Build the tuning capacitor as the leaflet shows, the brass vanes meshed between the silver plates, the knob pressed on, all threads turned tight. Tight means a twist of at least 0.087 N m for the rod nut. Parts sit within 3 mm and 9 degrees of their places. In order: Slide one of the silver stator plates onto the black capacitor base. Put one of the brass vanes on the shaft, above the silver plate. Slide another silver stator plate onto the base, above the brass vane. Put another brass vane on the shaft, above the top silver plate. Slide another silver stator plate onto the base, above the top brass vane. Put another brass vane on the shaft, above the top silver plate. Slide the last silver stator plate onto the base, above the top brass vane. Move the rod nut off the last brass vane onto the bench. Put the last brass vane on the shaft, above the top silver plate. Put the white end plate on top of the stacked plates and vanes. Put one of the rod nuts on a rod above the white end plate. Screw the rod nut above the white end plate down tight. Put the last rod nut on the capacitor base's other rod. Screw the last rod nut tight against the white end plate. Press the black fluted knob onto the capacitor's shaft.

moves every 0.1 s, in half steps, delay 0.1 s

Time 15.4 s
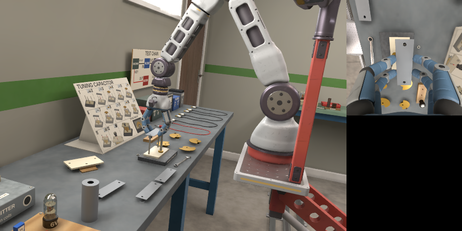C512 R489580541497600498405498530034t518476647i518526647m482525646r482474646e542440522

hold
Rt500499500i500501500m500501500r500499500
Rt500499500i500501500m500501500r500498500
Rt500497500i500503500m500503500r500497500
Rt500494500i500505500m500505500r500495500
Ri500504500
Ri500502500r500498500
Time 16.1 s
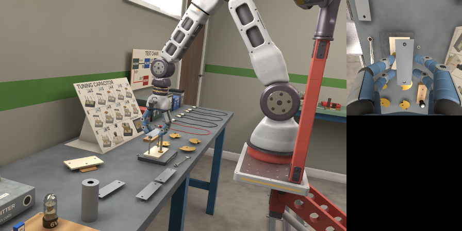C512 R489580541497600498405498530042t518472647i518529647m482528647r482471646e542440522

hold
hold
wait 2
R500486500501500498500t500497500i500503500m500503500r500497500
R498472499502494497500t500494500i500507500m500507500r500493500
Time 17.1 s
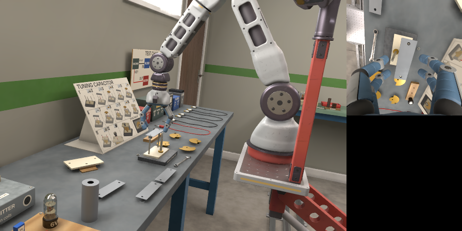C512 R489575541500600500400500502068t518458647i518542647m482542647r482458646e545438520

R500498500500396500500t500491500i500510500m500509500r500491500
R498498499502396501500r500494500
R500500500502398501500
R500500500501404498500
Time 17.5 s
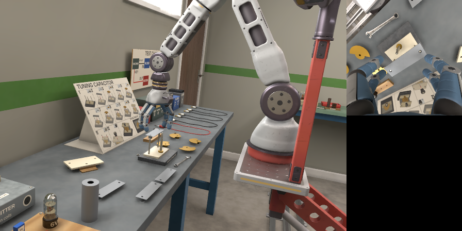C512 R489575541500600500425500434089t518447647i518553647m482552647r482448647e545438520

R500500500501424498500
R499502502500448500500
R500512500500474500500
R500522500
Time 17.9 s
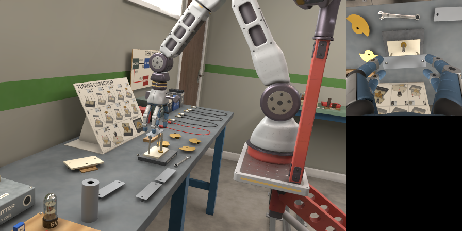C512 R489575541500600500465500406090t518447647i518553647m482552647r482447647e544438520

R500530500
R500532500
R500536500
R500542500m500501500
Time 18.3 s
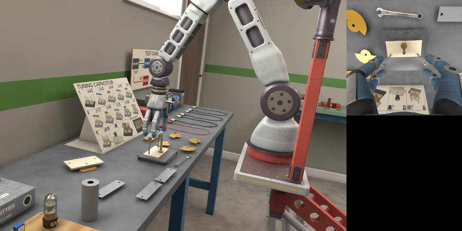C512 R489580541500600499467499406090t518447647i518553647m482552647r482447647e541440521

R500542500
R500540500i500499500
R500542500
R500542500
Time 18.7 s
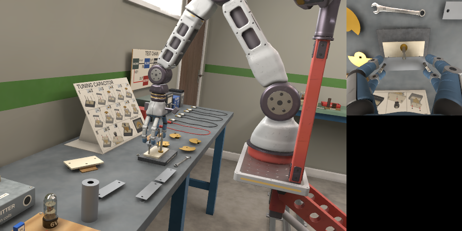C512 R489587541500600499467499406091t518447647i518554646m482553646r482447646e536444523

R500544500
R500542500
R502538501
R502532501i500498501
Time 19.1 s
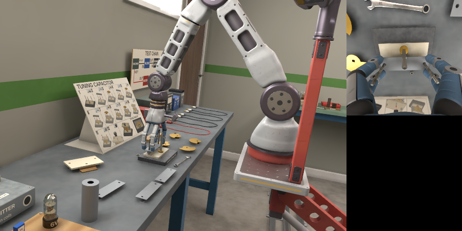C512 R489594541500600498467498406091t518447647i518554646m482553646r482447646e532448525

R501528498
R501526498i500497502
Rt500500499r500501502
Ri500497502m500501501
R502524501
R500508500
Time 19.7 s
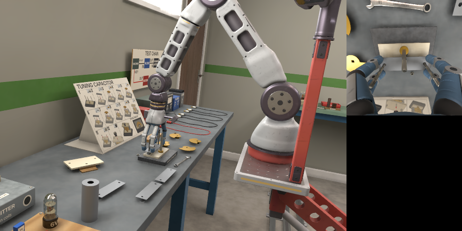C512 R489595541500600500467499406091t518447646i518554646m482553646r482447646e531448525

R501488498i500496502r500501502
R501448498r500500502
R503408499i500499500m500499500r500500501
R502400501i500502499r500500499
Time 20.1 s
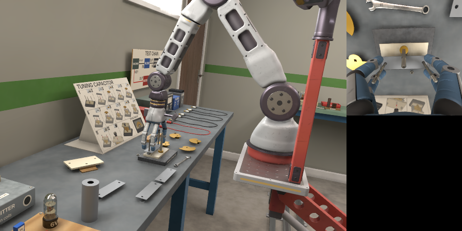C512 R489590541500600500467500406088t518447646i518551648m482554647r482447648e534446524

R503416507500502500500t500502501i500502499r500498499
R507448526500516500500t500505501i500498499m500496500r500501499
R511474548500536500500t500508501i500494500m500493500r500505500
R517496572498564499500t500510500i500490500m500490500r500509500
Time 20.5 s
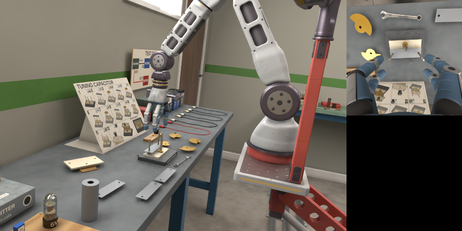C512 R490573543500600500462500407087t518449647i518552647m482553647r482447647e546437520

R524504586498586499500t500508500i500489500m500489500r500511500
R522512589500600500500t500506500i500489500m500489500r500511500
R522516582500604500500t500504500i500495500m500495500r500510500
R518528570500604500500t500504500i500496500m500495500r500505500
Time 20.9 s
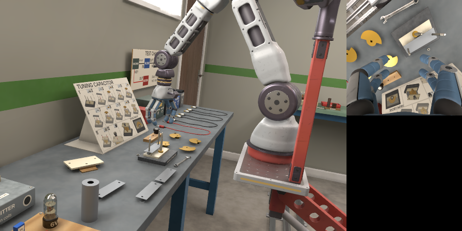C512 R494573560500600499418500443065t518459647i518540647m482541647r482457647e547439528

R515542561500602500500t500500499i500499500m500499500r500501500
R510560546500596500500t500508499i500487498m500487498r500511498
R508568534500584500500t500502500i500499500m500499500r500502500
R506560523503560499500t500507500i500491499m500491499r500509499
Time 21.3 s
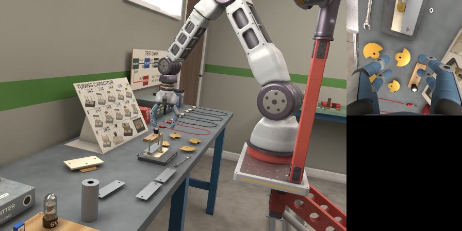C512 R497582573500600499401500513057t518463646i518536647m482536647r482464647e544444538

R503542517503538499500t500498500i500505500m500504500r500496500
R502526508502520501500t500498500i500504500m500503500
R501516506500510500500
R501508503500506500500
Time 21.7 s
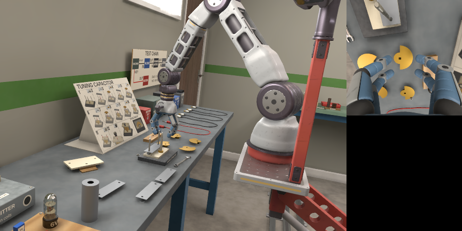C512 R498592576500600500410500544052t518465646i518534646m482533646r482466646e539450544

R501506503
hold
R500502500
hold
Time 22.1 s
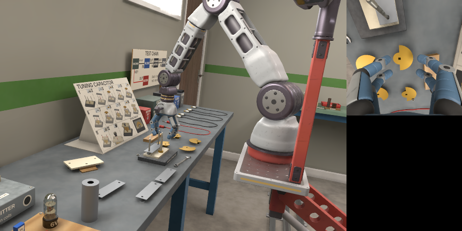C512 R498593577500600500411500547056t518464646i518536646m482535646r482464646e539451545

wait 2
R501516498500502500500
R501530498500504500500
R501540498
R502538501
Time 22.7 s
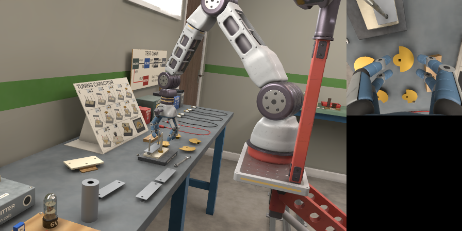C512 R498596577500600500412500548056t518464646i518536646m482535646r482464646e537452546

R502534501500502500500
R500524500
R500514500
hold
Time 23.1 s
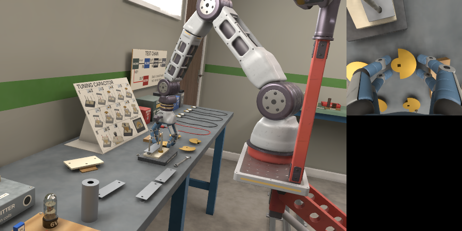C512 R498603577500600500413500549056t518464646i518536646m482535646r482464646e533457549

R500500500
Rt500502500i500498500m500499500r500501500
Rt500505500i500495500m500495500r500505500
Rt500508500i500492500m500492500r500508500
Rt500510500i500489500m500489500r500511500
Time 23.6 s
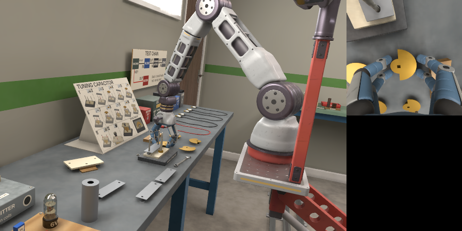C512 R498604577500600500413500549051t518467647i518534646m482533646r482466646e533457549

Rt500501500i500499500m500499500r500501500
Rt500501500i500498500m500498500r500501500
Rt500501499m500498499
Ri500498499
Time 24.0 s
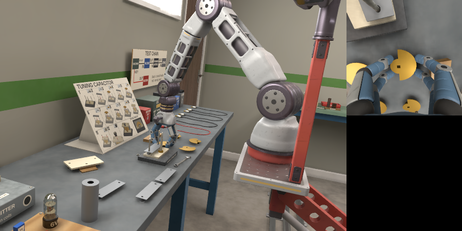C512 R498604577500600500413500549045t519470647i518530647m482530647r482469646e533457549

hold
hold
R500484500
R500466500
R499442497500498500500
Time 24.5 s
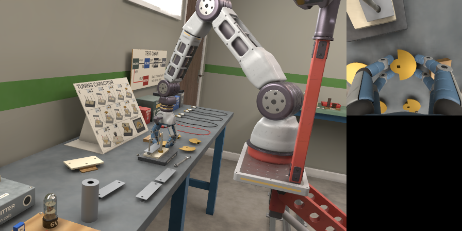C512 R498603577500600500413500549044t519470646i518530646m482530646r482469646e534456548

R500424493
R498404484500496500500
R497398476500492500500
R493414457500488500500
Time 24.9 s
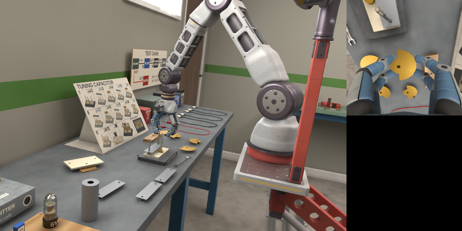C512 R498587575500600500412500547044t519470646i518530646m482530646r482469646e541447541

R489440434500488500500
R487472412500488500500
R487494397500488500500
R486506399498490499500
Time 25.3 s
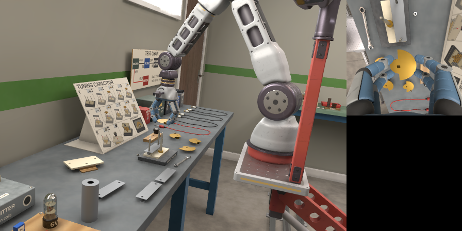C512 R496574562500600501408499540044t519470646i518530646m482530646r482469646e549439529

R485506411500492500500
R489504434
R494502455
R497502476497498501500
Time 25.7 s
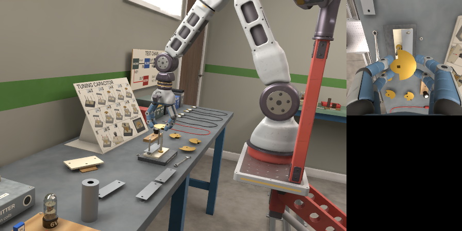C512 R494575544500600502406499534044t519470646i518530646m482530646r482469646e547437520

R498502484
R498500492
R499500494
hold
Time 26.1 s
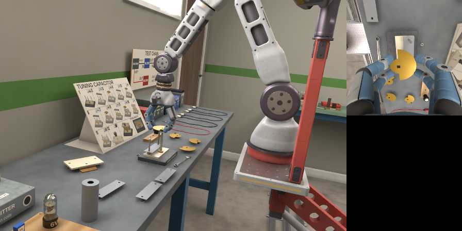C512 R493575540500600501406500533044t519470646i518530646m482530646r482469646e547437519

hold
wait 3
R499502497504500498500
R501508496507500497500
R499514497
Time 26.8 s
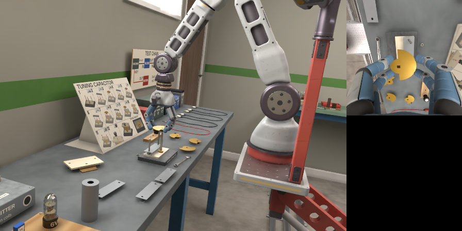C512 R493575539500600501406500533044t519470646i518530646m482530646r482469646e547437519

R502520501
R500528500501500498500
R500534500
R500540500
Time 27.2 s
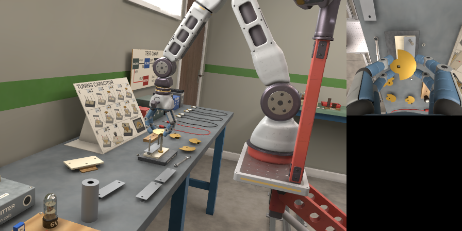C512 R493580539501600504406500533044t519470646i518530646m482530646r482469646e543439519

R500542500
R500544500
R500544500
R500536500
